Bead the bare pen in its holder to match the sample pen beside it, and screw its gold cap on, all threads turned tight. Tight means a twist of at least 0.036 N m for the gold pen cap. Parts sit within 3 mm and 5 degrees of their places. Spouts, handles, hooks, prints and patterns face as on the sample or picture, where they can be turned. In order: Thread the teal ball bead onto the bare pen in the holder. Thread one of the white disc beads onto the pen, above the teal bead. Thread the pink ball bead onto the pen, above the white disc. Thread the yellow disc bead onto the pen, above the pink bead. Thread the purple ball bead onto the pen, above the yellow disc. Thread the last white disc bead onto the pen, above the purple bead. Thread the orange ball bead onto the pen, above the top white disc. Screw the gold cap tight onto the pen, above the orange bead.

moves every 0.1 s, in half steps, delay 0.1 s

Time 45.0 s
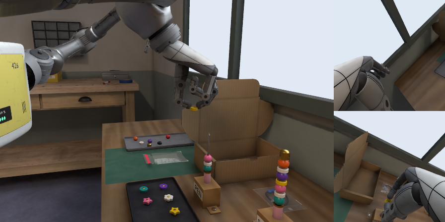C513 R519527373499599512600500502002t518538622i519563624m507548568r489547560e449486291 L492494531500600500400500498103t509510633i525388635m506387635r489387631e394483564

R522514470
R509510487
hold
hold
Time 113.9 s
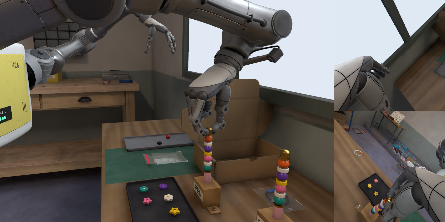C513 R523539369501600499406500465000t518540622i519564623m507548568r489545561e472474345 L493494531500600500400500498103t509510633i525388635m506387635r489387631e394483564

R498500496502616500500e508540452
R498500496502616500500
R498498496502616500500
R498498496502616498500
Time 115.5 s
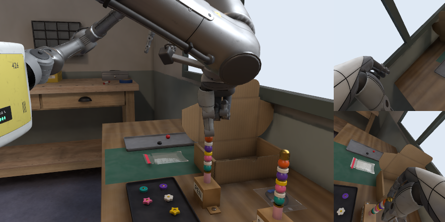C513 R523539368500600500524500597000t518539622i519564623m507548568r489546561e449465301 L492494531500600500400500498103t509510633i525388635m506387635r489387631e394483564

R498498498500502500500t500499500i500501500r500499500
R498498500500490500500r500499500
R498498500500450500500t500499500i500501500
R498500500500410500500
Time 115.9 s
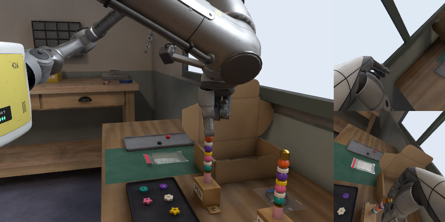C513 R523539368500600500512500599003t518538622i519566624m507548568r489545561e451467303 L492494531500600500400500498103t509510633i525388635m506387635r489387631e394483564

R500500500500388500500t500497500i500503500
R500500500500382500500
R498498502500382500500i500502500m500500501r500500501
R496498502500382502500t500498500i499500500m500499506r500499505e562540617
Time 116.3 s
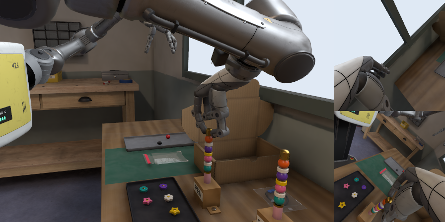C513 R524539368501600500436500577007t517535622i519568624m507548568r489545561e465477318 L493494531500600500400500498103t509510633i525388635m506387635r489387631e394483564

R494498502498382502500m500498508r500498507
R494498502498382502500m500499508r500498507
R496498500496384500500m500500506r500500505e523498600
R496498500496382500500m500500502r500500503
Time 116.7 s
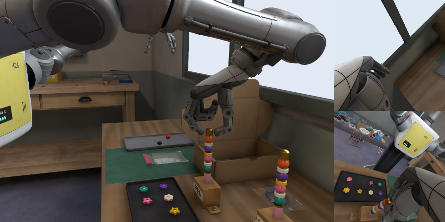C513 R523539369500600501400500506007t517534622i518568624m507546578r489543569e472479338 L493494531500600500400500498103t509510633i525388635m506387635r489387631e394483564

R496496500496382500500m500501502r500500502e497458570
R494496498498382500500
R496496496498382500500
R496498496498382500500
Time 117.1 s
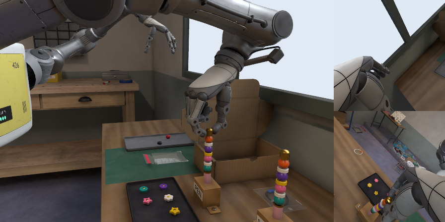C513 R523539369500600501428500430008t517534622i518568624m507547580r489543571e470468346 L492494531500600500400500498103t509510633i525388635m506387635r489387631e394483564

R498498496498382500500e468436494
R498496498498384498500
R498494498500384498500
R498496498500384500500
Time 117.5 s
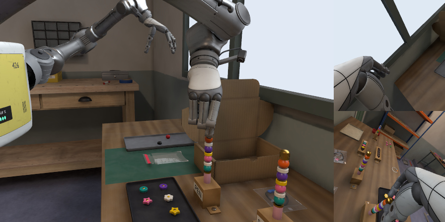C513 R523539369500600500504500400008t517533622i518568624m507547580r489543571e462456341 L492494532500600500400500498103t509510633i525388635m506387635r489387631e394483564

R498498496500384500500e459464431
R498498498500384498500
R498496498502384498500
R496498498502384500500e456508394
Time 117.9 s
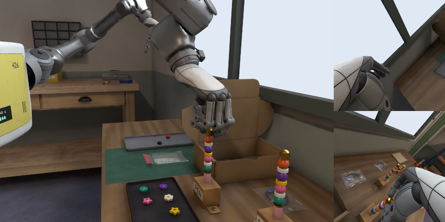C513 R523539369500600500576500435008t517533622i518568624m507547580r489543571e454450324 L492494531500600500400500498103t509510633i525388635m506387635r489387631e395483564

R498498496502384500500
R498498496502390498500
R500498494502430498500
R500498496502472498500
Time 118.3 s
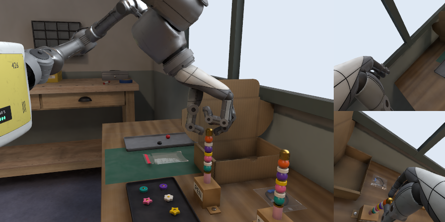C513 R523539368500600499600500500008t517533622i518568624m507547580r489543571e446456305 L492494531500600500400500498103t509510633i525388635m506387635r489387631e394483564

hold
hold
R496498498502498500500t500502500i500498500
R496500498502496500500t501505500i501495500
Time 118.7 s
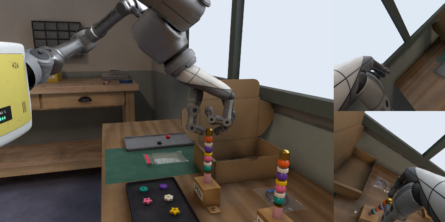C513 R523539368500600500600500504008t517534622i518568624m507547580r489543571e446457304 L492494532500600500400500498103t509510633i525388635m506387635r489387631e394483564

R496500498502500500500t501505500i501495500
R498500498500504500500t501505500i501494500
R498498498500506500500t500502499i500497499
R498498500500514500500t501506497i501494496m500500498r500501498e507488519
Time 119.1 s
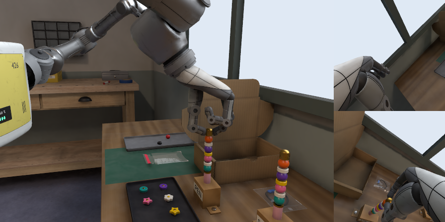C513 R523539368500600500600500502002t517537623i519564625m507547580r489543571e446457304 L492494531500600500400500498103t509510633i525388635m506387635r489387631e395483564

R496500500500550500500t501511496i502490494m500500496r500500497
R498498500500590500500t501512496i502489495r500500497
R498498500500612500500t501511496m500500497r500500497e544472610
R498498500498618500500t501511496m500500497r500500497
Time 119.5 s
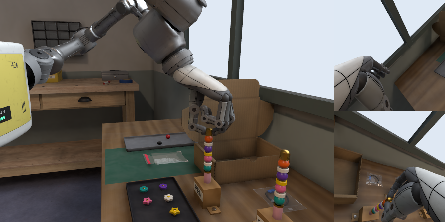C513 R523539368500600501587501451000t518539622i519563623m507547576r489544567e451451318 L492494531500600500400500498103t509510633i525388635m506387635r489387631e395483564

R498498500498618500500t501511496m500500497r500500497
R498498500498618500500t501511496m500500497r500501497
R496498500498616502500t501511496m500500497r500501497e549532592
R496498500498616502500t501511496m500500497r500501497
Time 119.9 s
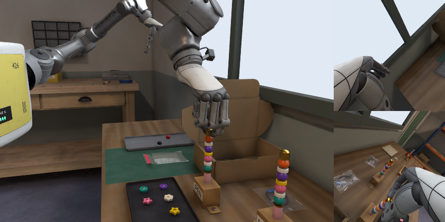C513 R523539368501600501523500403000t518539622i519563624m507547572r489544563e460453337 L493494531500600500400500498103t509510633i525388635m506387635r489387631e395483564

R498498500498616502500t501511496m500500497
R498500500500616500500t501511496m500501497r500501498
R498500498500616500500t501511496
R498500498500618500500t501511496r500502499
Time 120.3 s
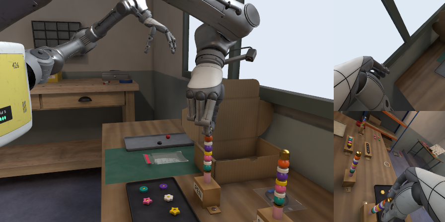C513 R523539369501600500445500417001t518539622i519563624m507548568r489545561e468465346 L493494531500600500400500498103t509510633i525388635m506387635r489387631e394483564

R498500498502616500500t501511496e530570504
R498500498502616500500t501511496
R498500498502616500500t501511496
R498500496502616500500t501511496
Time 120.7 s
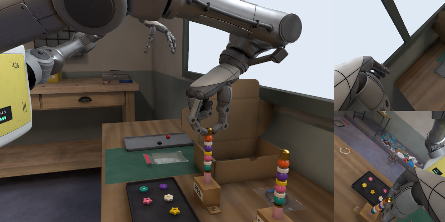C513 R523539369500600499401500484001t518539622i519563624m507548568r489547560e472477343 L492494531500600500400500498103t509510633i525388635m506387635r489387631e394483564

R498500494502616500500t501511496
R498498496502616500500t501511496e480500418
R498498496502616498500t501511496
R498498496502618498500t501511496
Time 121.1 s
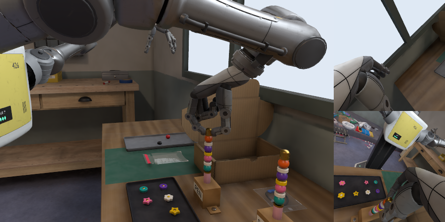C513 R523539369500600498421501561001t518539622i519563624m507548568r489547560e468476326 L493494531500600500400500498103t509510633i525388635m506387635r489387631e394483564

R498496496504618498500t501511496
R498496496504616498500t501511496e433460405
R496498496502616498500t501511496
R496496496502610496500e433466427
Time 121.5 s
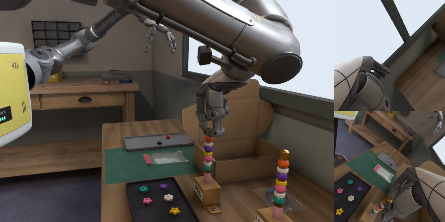C513 R523539368498600498492502600001t518539622i519563624m507548568r489547560e455468307 L492494531500600500400500498103t509510633i525388635m506387635r489387631e394483564

R496496498504572496500
hold
hold
hold
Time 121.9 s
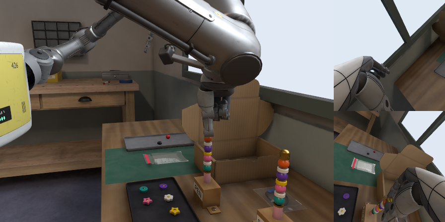C513 R523539368499600500523500597001t518539622i519563624m507548568r489547560e449466301 L492494531500600500400500498103t509510633i525388635m506387635r489387631e395483564

hold
hold
hold
hold
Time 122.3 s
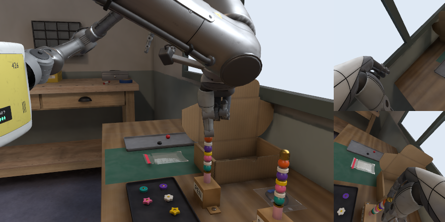C513 R523539368500600500523500597001t518539622i519563624m507548568r489547560e449466301 L492494531500600500400500498103t509510633i525388635m506387635r489387631e394483564

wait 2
R498498500500504500500t501505498i501494497
R498498500500506500500t500499500i500499500
R498498498500502500500i500501500
R498498498500490500500
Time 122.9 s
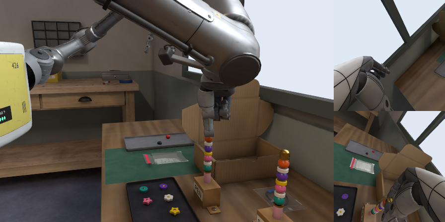C513 R523539369500600500525500597003t517537622i519564624m507548568r489547560e449465301 L492494531500600500400500498103t509510633i525388635m506387635r489387631e394483564

R498498498500452500500t500500499i500501500
R498498500500414500500t500499500i500501500
R500500500500392500500t500497500i500503500
R500500502500388500500
